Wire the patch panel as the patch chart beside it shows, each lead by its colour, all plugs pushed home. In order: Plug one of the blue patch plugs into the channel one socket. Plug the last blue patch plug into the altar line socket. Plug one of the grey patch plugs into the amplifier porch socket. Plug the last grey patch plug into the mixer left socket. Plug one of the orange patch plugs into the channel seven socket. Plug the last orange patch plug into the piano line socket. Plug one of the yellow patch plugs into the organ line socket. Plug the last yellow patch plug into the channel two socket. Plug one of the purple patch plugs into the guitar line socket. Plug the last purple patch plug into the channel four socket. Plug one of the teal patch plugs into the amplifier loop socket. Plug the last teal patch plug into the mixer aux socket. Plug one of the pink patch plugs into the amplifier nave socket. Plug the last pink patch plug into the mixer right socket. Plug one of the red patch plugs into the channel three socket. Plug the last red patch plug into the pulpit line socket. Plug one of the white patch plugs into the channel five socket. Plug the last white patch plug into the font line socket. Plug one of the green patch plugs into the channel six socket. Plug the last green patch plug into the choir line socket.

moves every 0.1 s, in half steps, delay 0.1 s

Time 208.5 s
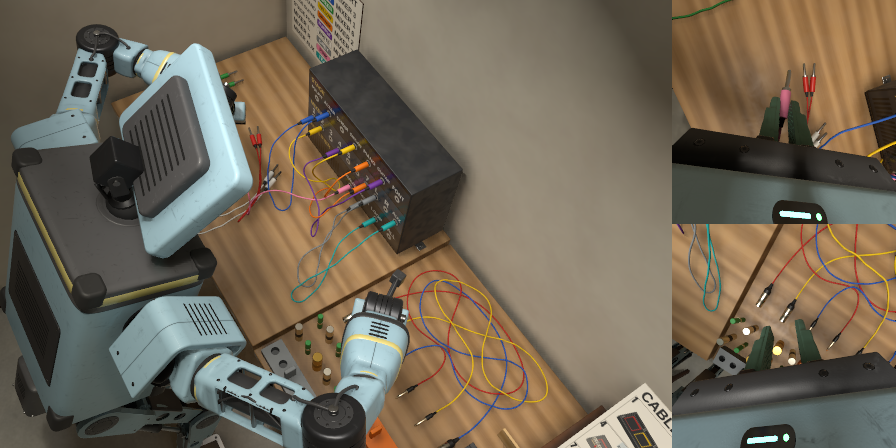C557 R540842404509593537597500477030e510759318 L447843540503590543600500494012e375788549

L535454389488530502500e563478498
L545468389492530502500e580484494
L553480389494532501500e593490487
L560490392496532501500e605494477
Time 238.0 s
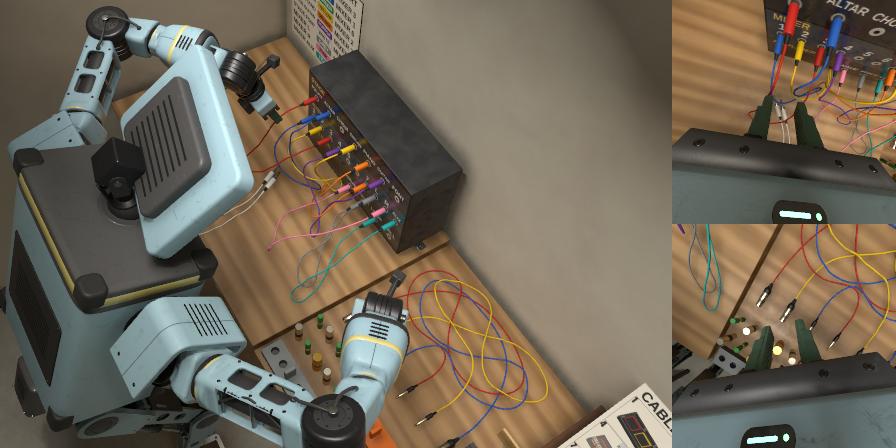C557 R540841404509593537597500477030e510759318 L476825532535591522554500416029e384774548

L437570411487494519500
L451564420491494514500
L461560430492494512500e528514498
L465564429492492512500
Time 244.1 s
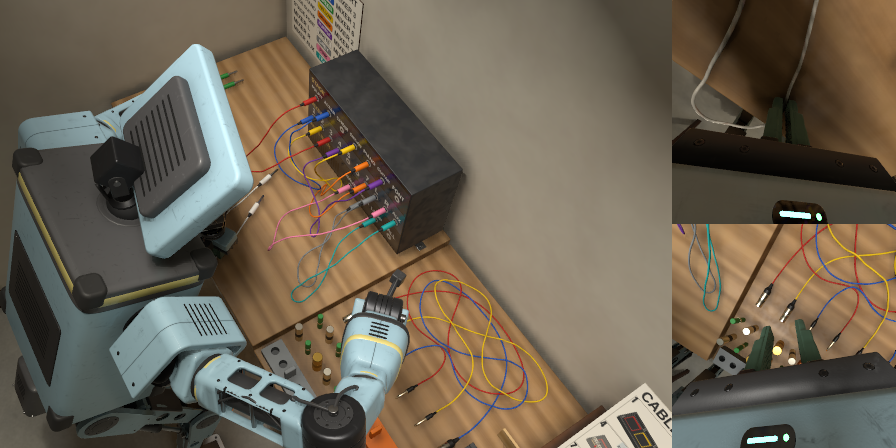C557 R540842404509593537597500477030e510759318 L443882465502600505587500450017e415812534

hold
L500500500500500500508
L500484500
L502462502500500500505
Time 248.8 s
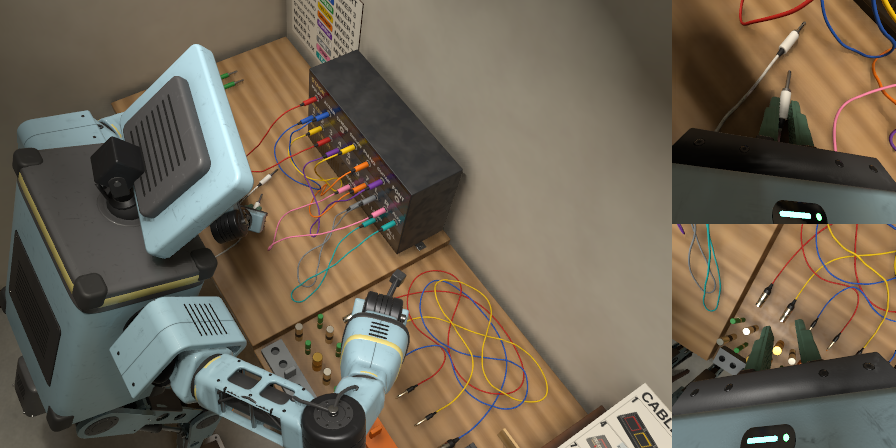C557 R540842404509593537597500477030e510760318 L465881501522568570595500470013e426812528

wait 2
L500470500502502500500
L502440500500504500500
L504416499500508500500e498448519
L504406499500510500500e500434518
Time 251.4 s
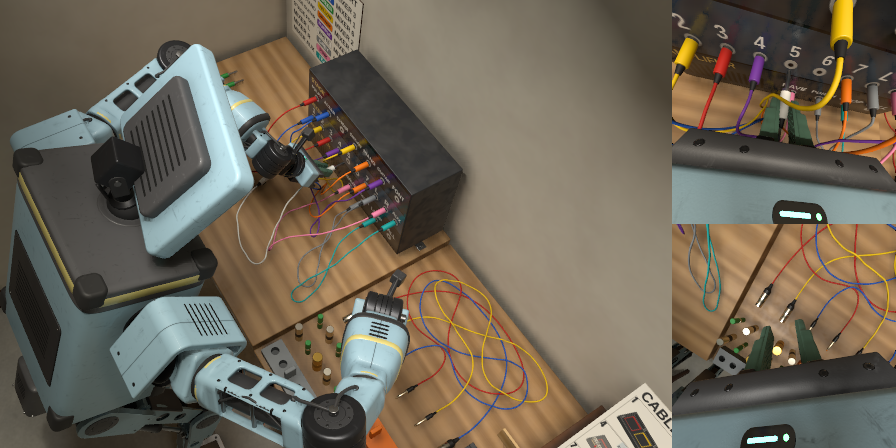C557 R540842404509593537597500477030e510760318 L512850511563567538552500415012e420788536

L502502502
L505502503
L509500506
L514500509
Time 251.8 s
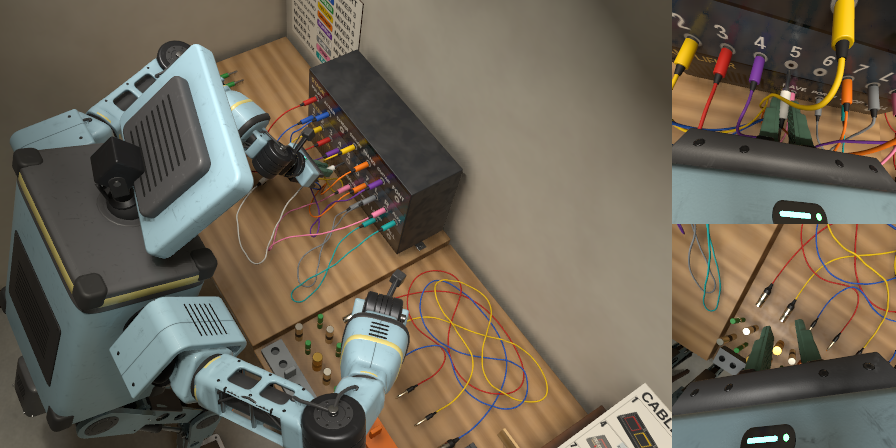C557 R540842404509593537597500477030e510760318 L513851512563567538552500415012e421788536

L519500513
L523500514
L524500518
L524500518
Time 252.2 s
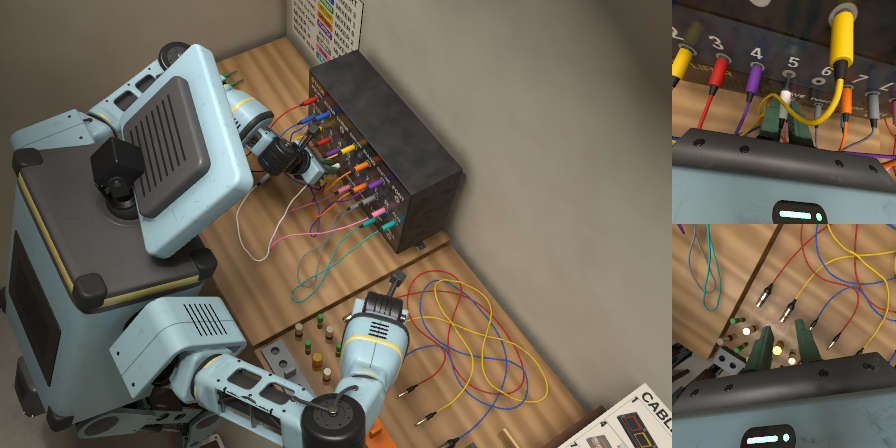C557 R540842404509593537597500477030e510760318 L516851514563567538552500414013e422788536

L526500519
L526500519502498500500e513496491
L529500521e513494491
L524500518
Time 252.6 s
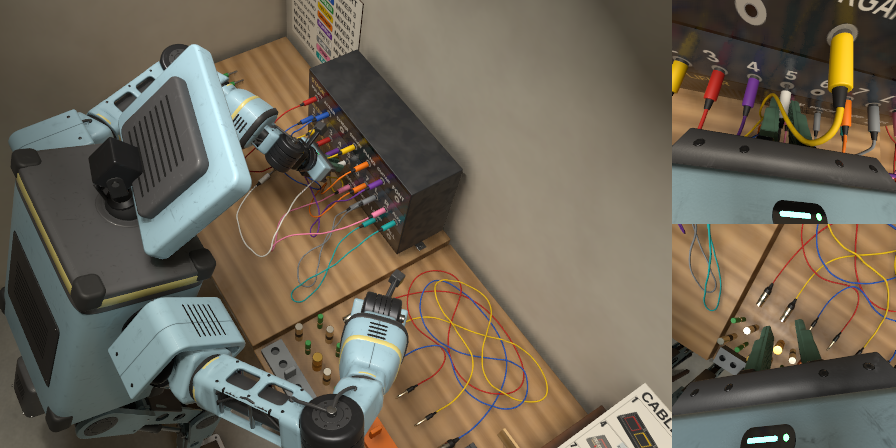C557 R540841404509593537597500477030e510760318 L520851516563568538552500414013e424788534

L517500515
L515500513
L510500510
L503500505
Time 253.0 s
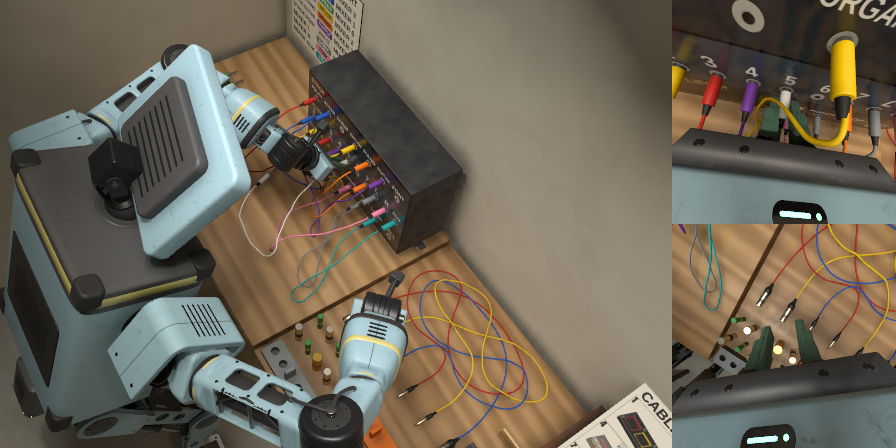C557 R540841404509593537597500477030e510760318 L521851517563568538552500414013e424788534

hold
L503500505
hold
hold
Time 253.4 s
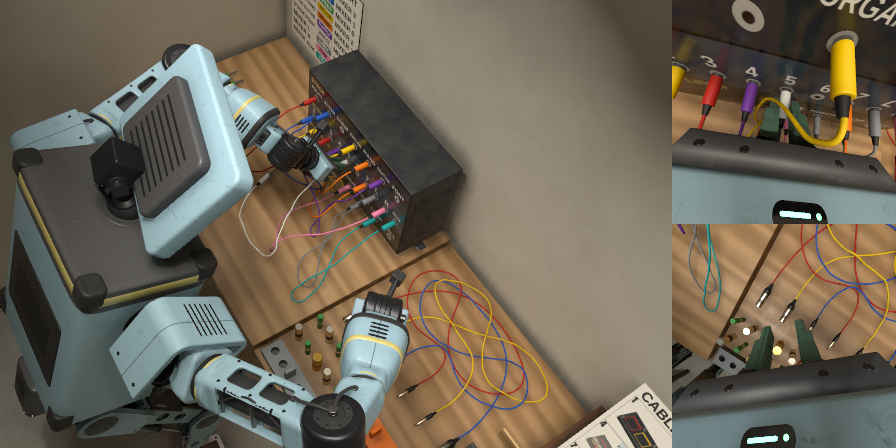C557 R540842404509593537597500477030e510760318 L521851517564567538552500414013e424788534

L500502500500500500500
hold
hold
hold
L500500502500500502517
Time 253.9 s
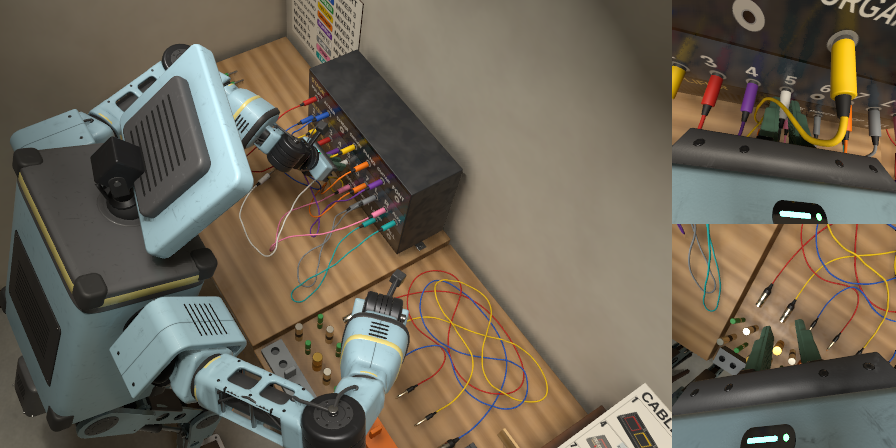C557 R540842404509593537597500477030e510760318 L521851517564567538551500414013e424788534

hold
hold
L502500500
L500498498
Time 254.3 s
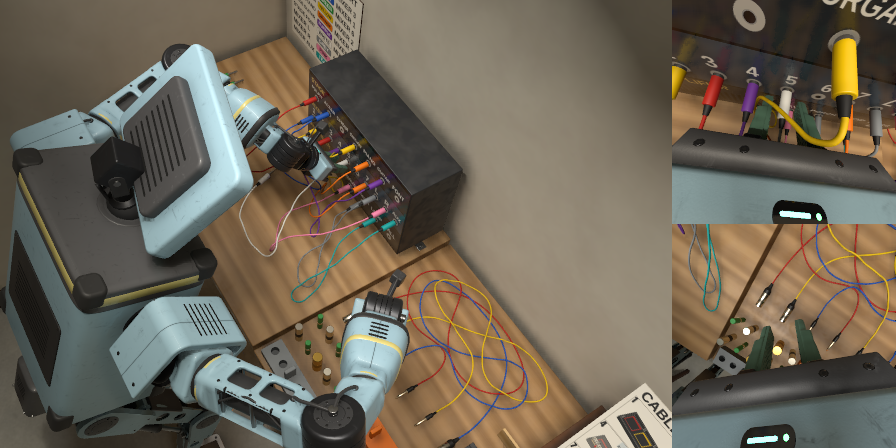C557 R540842404509593537597500477030e510760318 L521851517564567538551500414030e424788534

L486484493500498500500
L468464484498496502500
L443454471494496509500
L421454461489498516500e469456518
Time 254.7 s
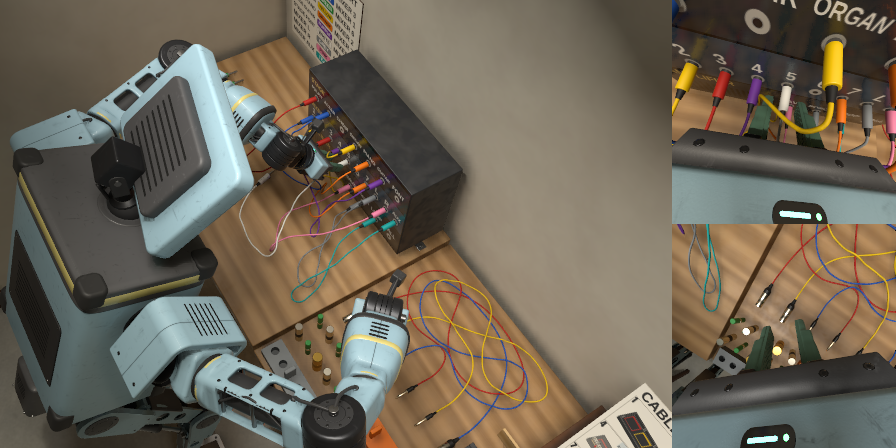C557 R540842404509593537597500477030e510760318 L514845513561569538553500415030e421785536

L401462455483498526500e463452520
L388470451478496535500e464456515
L380478453475494540500e462468516
L378484459475494540500e455474519
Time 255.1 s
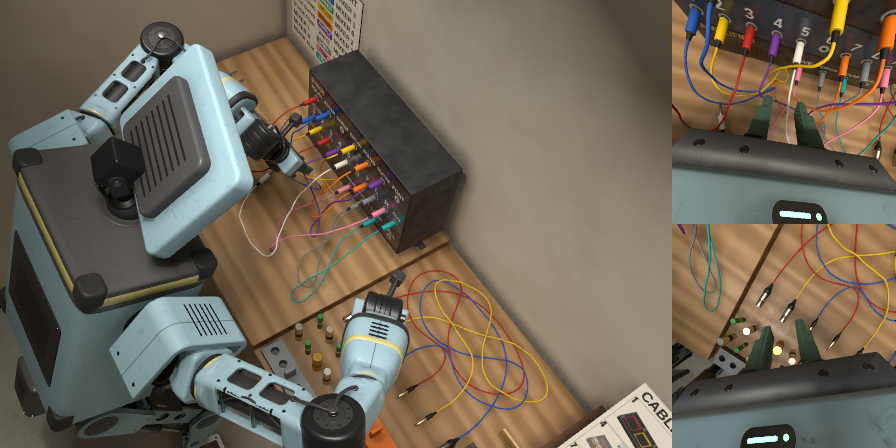C557 R540841404509593537597500477030e510760318 L494838504546583530554500416030e414777539

L378504482480492533500e446492523
L383520507486488521500e428508529
L406540529494486509500e428520527
L438548545504486497500
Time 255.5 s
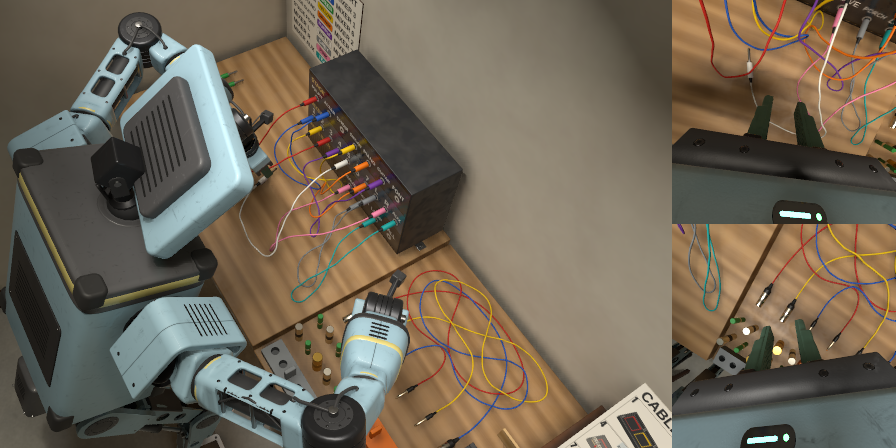C557 R540842404509593537597500477030e510760318 L468841504528594522561500421030e398776546

L462562563510484490500
L474570575515484485500
L492566571517488482500
L514554558517494482500
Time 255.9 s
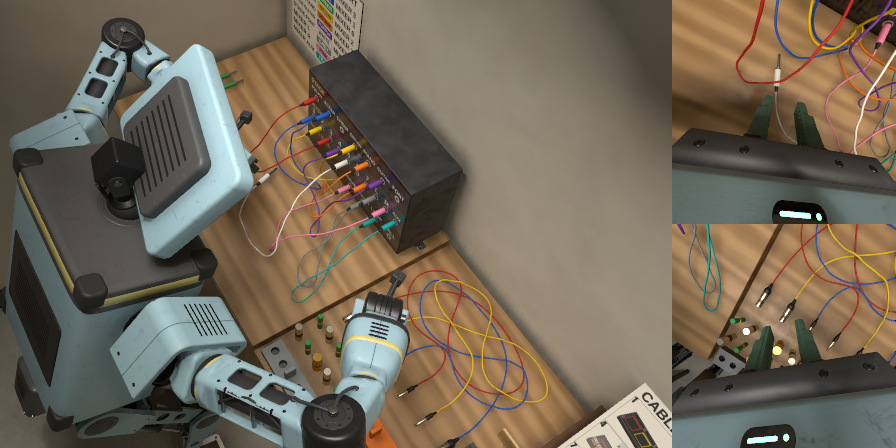C557 R540842404509593537597500477030e510760318 L462854518534588533569500428030e387785549

L529558545515496485500e512530498
L534570536512496489500e527532494
L528574527e529536492
L520568518e521532494
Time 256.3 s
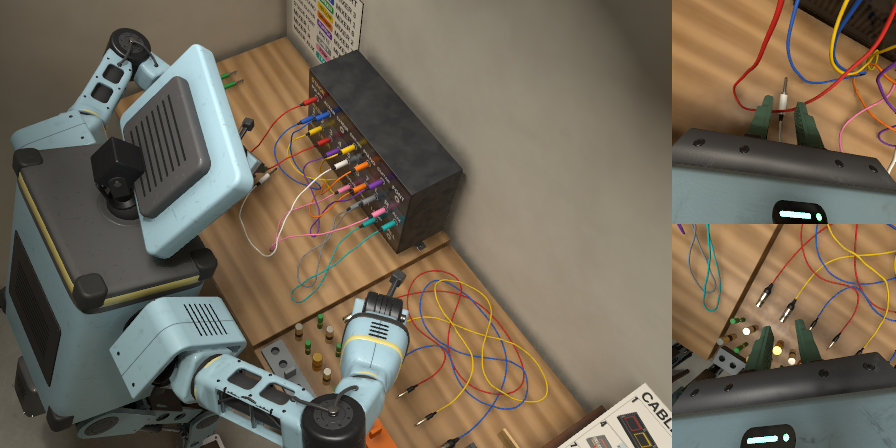C557 R540842404509593537597500477030e510760318 L469868526540582541571501430030e391792548

L510544508
L502516502
hold
L500500500
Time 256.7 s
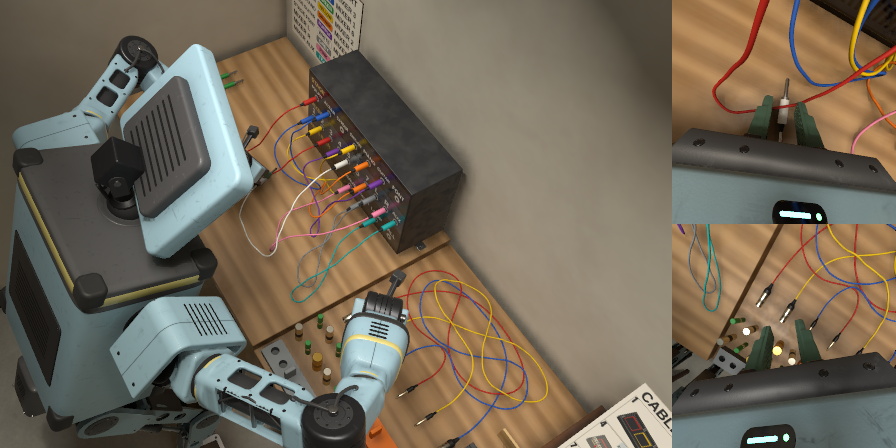C557 R540842404509593537597500477030e510760318 L470874527540582541571500430030e393795547

L500500500500498500496
L491502487500496500500
L482504471500492500495
L476508464500490500500
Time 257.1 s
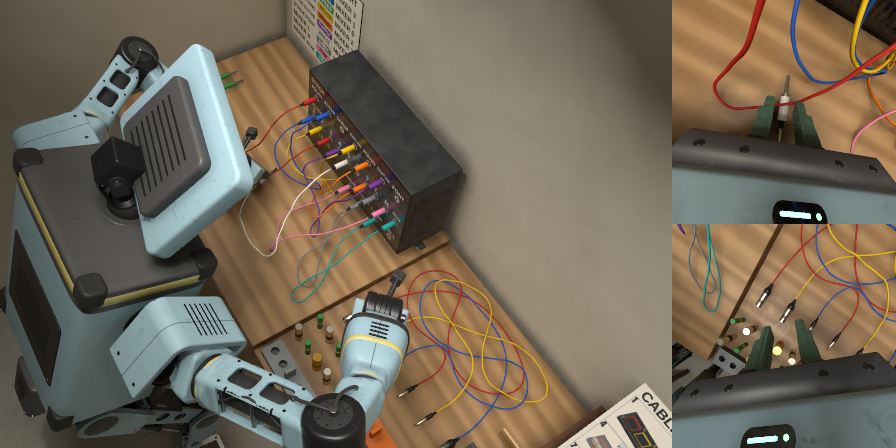C557 R540842404509593537597500477030e510760318 L468874526539582542573500431022e393795547

L477514466500490500500
L486522482
L502526500e511510496
L513520514e509504496
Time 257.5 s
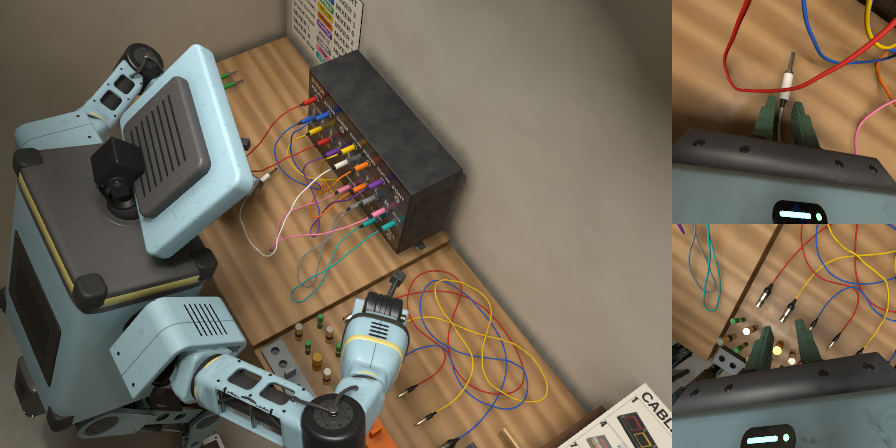C557 R540842404509593537597500477030e510760318 L465878520537582544576500436022e395800546

L518510521e506498499
L519504523
L519502523
L513500516
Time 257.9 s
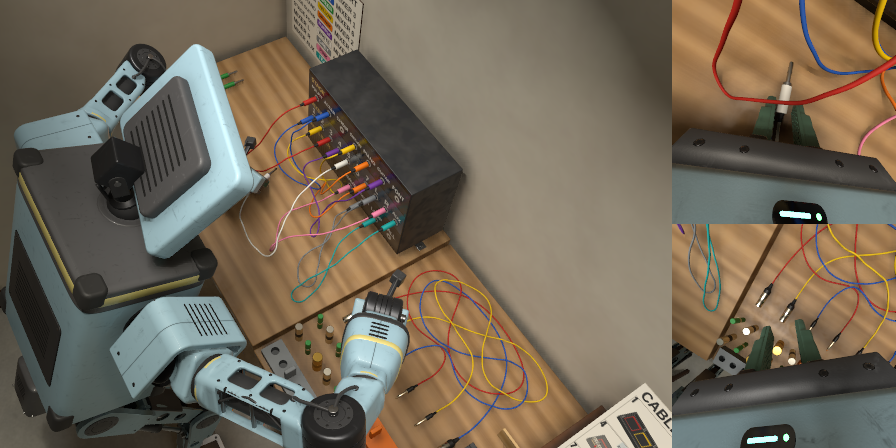C557 R540842404509593537597500477030e510760318 L469880525537582544576500435022e397800546

hold
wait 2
L500502500
L500506500
L500510500
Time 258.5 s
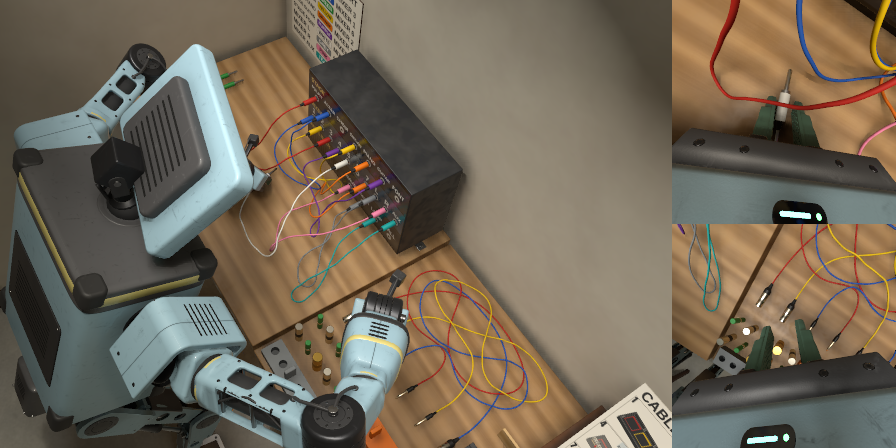C557 R540842404509593537597500477030e510760318 L470880526537582544576500435022e397799546

L498512500
L500500500
hold
hold
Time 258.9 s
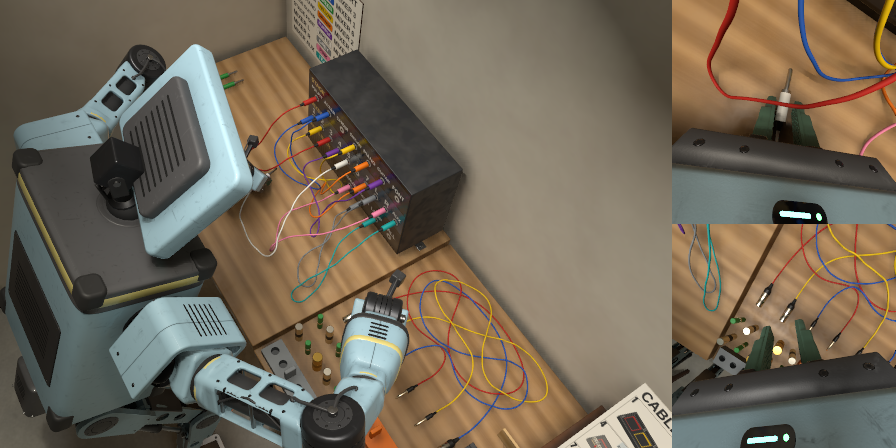C557 R540842404509593537597500477030e510760318 L470881526537582544576500435022e397800545

hold
hold
hold
L500500500500500500478
hold
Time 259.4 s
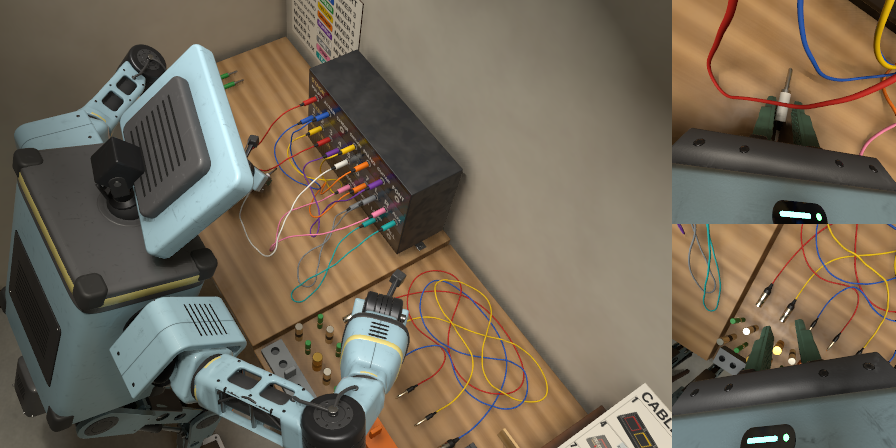C557 R540842404509593537597500477030e510760318 L470881526537582544576500435017e397800545

hold
hold
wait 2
L482490483
L466478464
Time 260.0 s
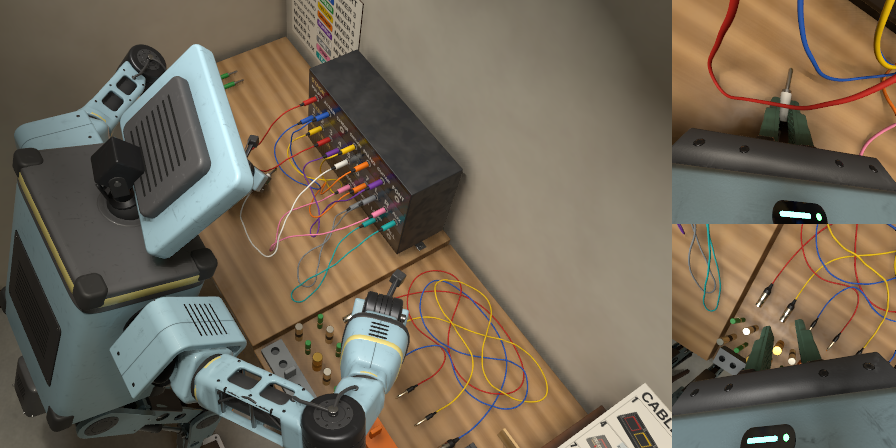C557 R540842404509593537597500477030e510760318 L470881526537582544576500435012e397800545

L459462449
L464446444498502500500e498482502
L483424444495504503500e511464502
L502408451493506506500e520452500
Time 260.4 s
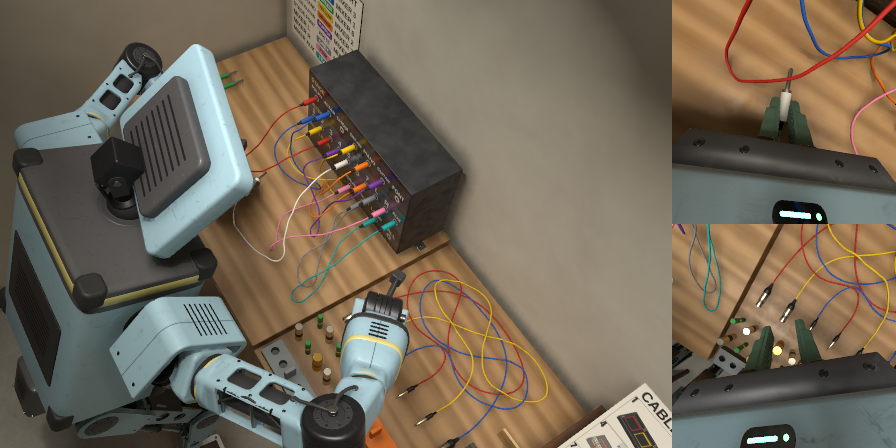C557 R540842404509593537597500477030e510760318 L462871515537582542576499434012e395796546

L517396454493506507500e528446498
L524392456493508507500e531440494
L532394455493508507500e538440488
L541402451493508506500e547442482
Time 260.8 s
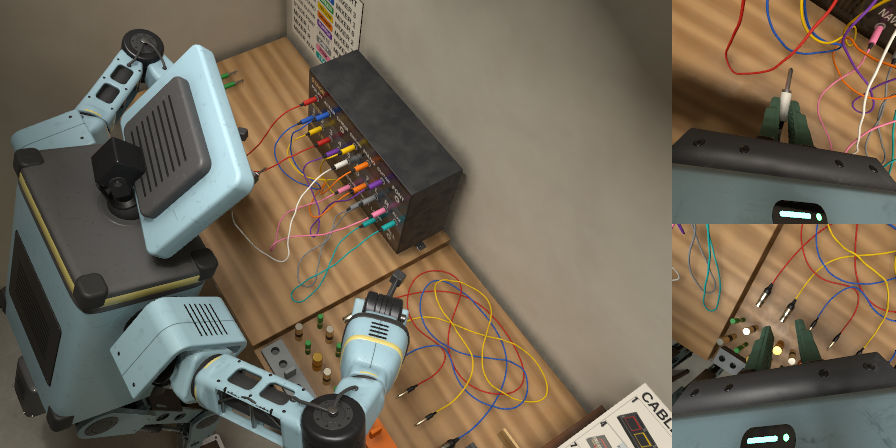C557 R540842404509593537597500477030e510760318 L465849505536586536572500431012e402784545

L554416442495510505500e565448470
L564430432497510505500
L573446426498510502500
L578462423500510500500
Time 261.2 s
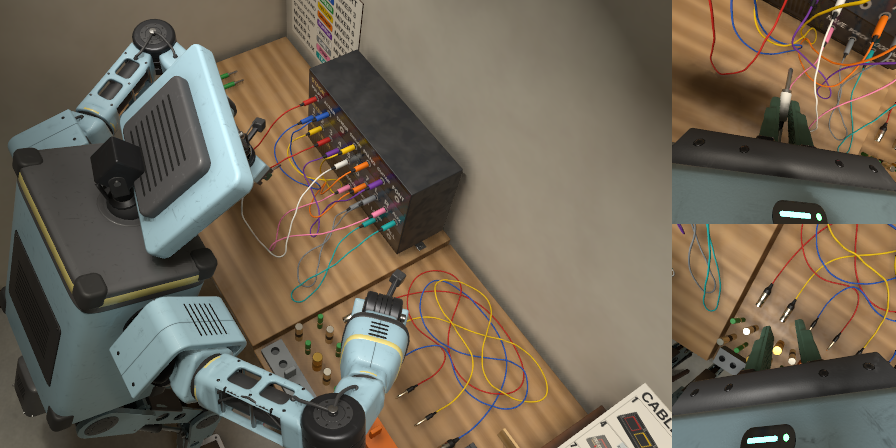C557 R540842404509593536597500477030e510760318 L477832492534589531567500426012e418775537

L580466423500510498500e583476436
L582466422500510498500
L584470422500510498500
L585476424501512496500
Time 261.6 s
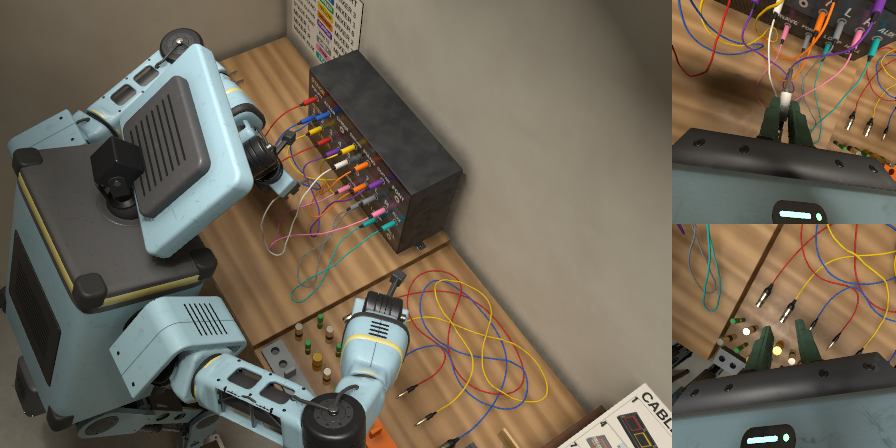C557 R540842404509593536597500477030e510759318 L494825475537588529561500421012e435771523

L587486434505512493500e557494429
L585500444506510491500e550500433
L578512460506508489500e540508443
L571518478505506487500e528514458
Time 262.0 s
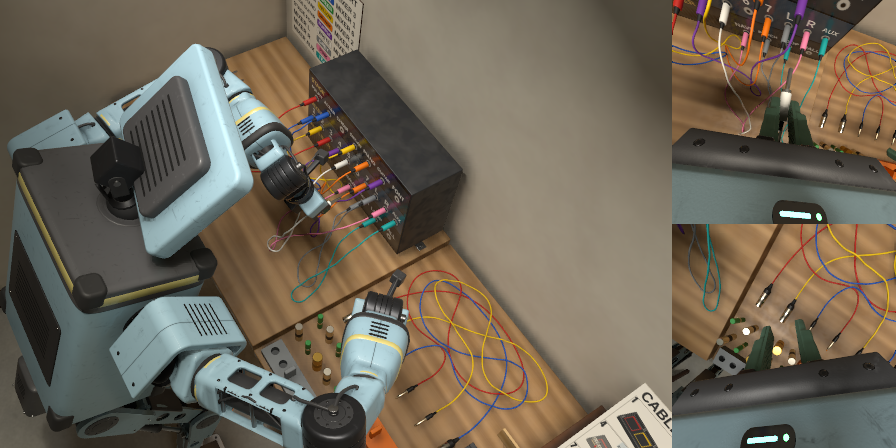C557 R540842404509593536597500477030e510760318 L512823461542586529555500417012e447771508

L571518496506504489500e520514467
L571522510504504491500e517520474
L570520525e513518481
L566516534
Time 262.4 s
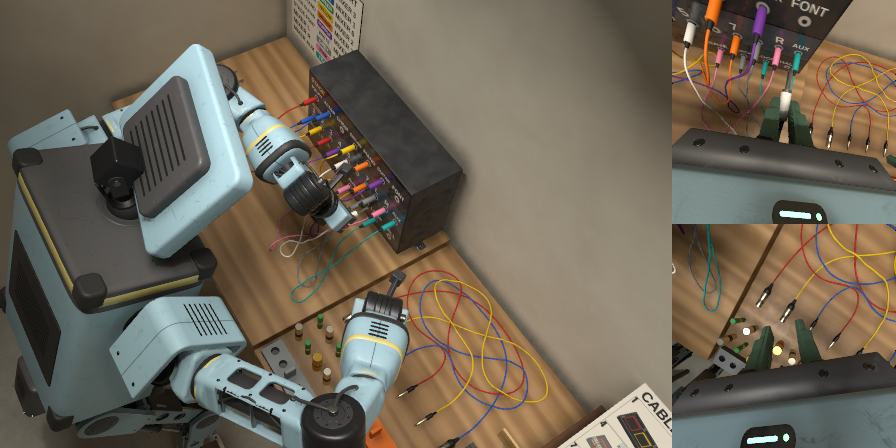C557 R540842404509593536597500477030e510760318 L527827460549582530553500415012e451775502

L559512537
L548514533
L529506523502500498500
hold
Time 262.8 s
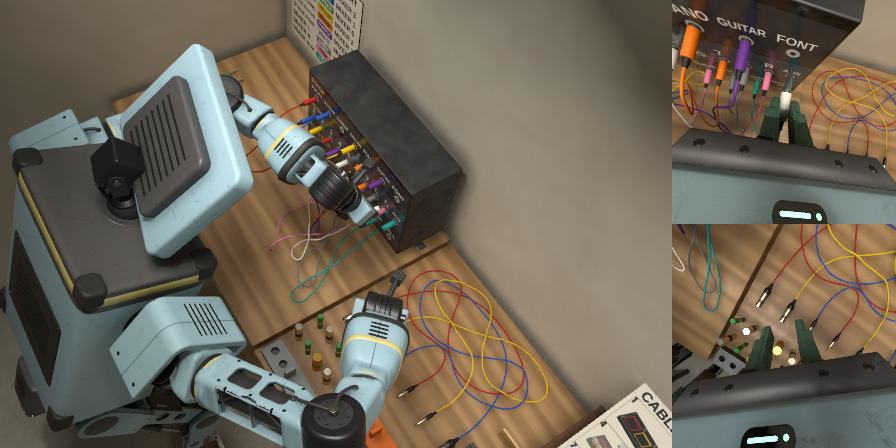C557 R540842404509593536597500477030e510759318 L539829467549582530553500415012e452778499

hold
hold
L500502502
hold
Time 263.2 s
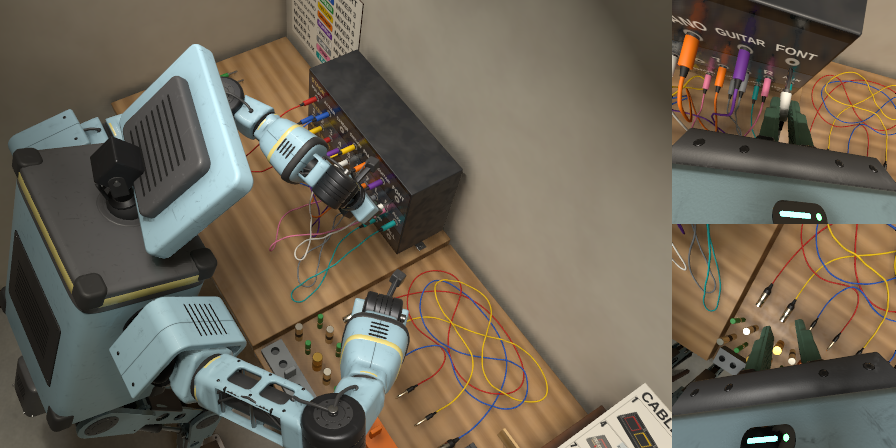C557 R540842404509593537597500477030e510759318 L539829467550581530553500415012e452778499

hold
L500502500500502500500
hold
L505502505500502500500
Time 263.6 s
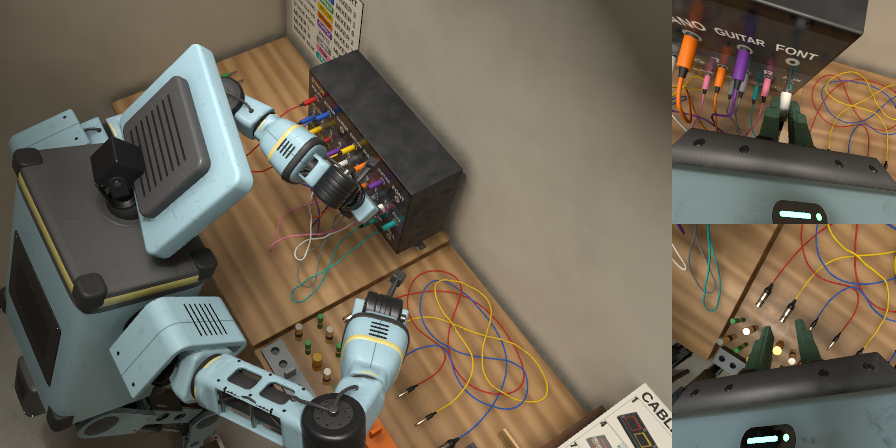C557 R540842404509593537597500477030e510759318 L540830467550581530552500415012e452778499

L512502510
L519500513
L523500514
L524498516
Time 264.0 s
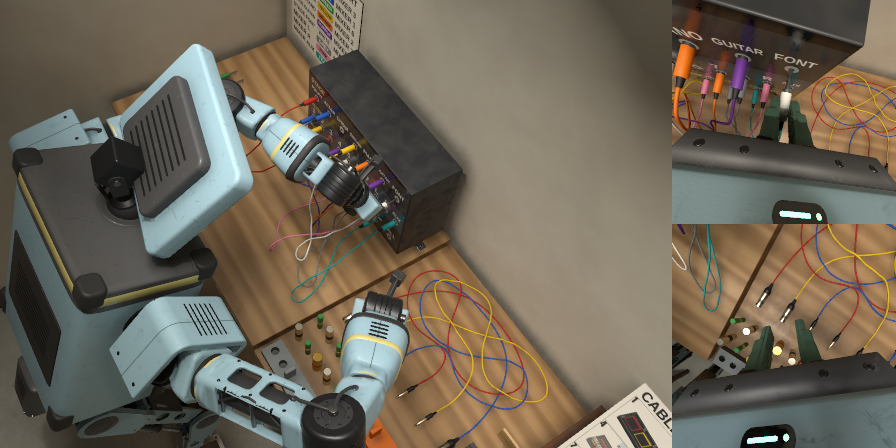C557 R540842404509593537597500477030e510759318 L543830470550581530551500414012e453779498

L524500516
L526500519
L528500519
L529500521
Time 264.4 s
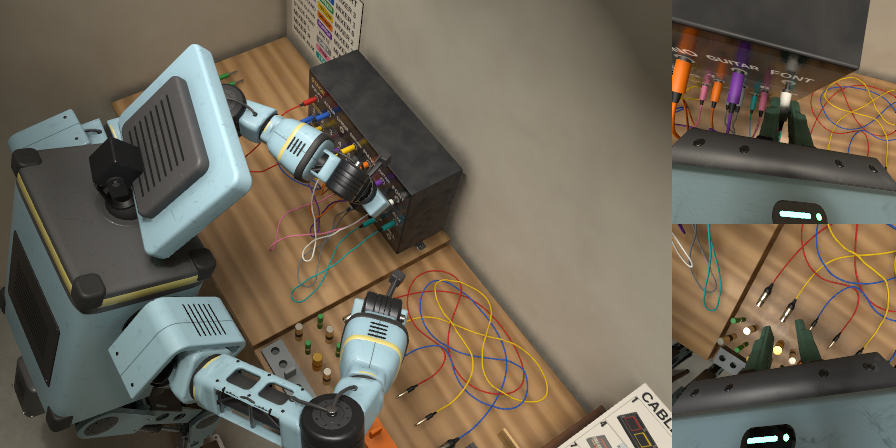C557 R540841404509593537597500477030e510759318 L547830472549582529551500414012e454781495

L524500520
hold
L515500513
L510500510
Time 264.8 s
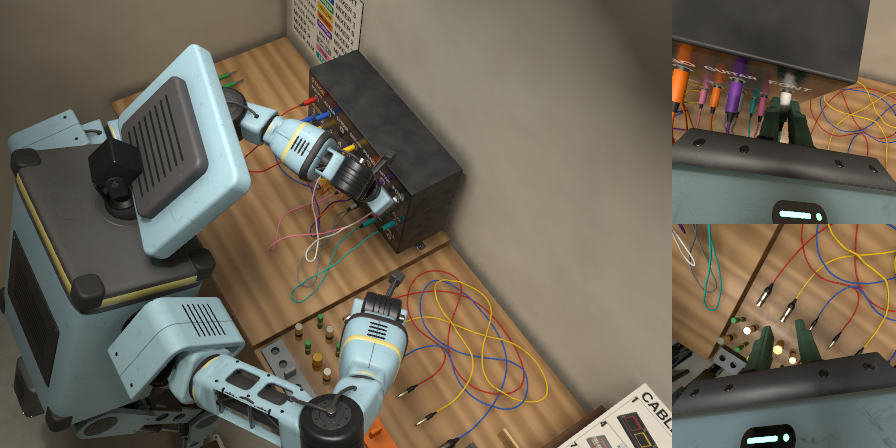C557 R540841404509593537597500477030e510759318 L548830472549582529551500414012e454781494

L503500505e497492507
hold
L503500505
L503500505
